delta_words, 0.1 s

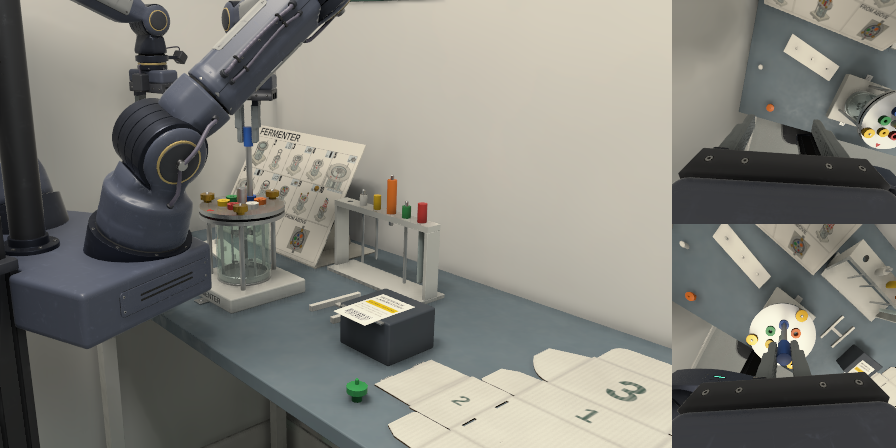R -173 216 1397, 0 100 1, 99 0 -15, 18. L -399 218 1569, 0 100 0, 80 0 -60, 82. Base. Camera 1290, 0 27 96, 100 0 0

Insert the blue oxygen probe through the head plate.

R down 21 tipaway 0 close 18 L right 0 B500500500
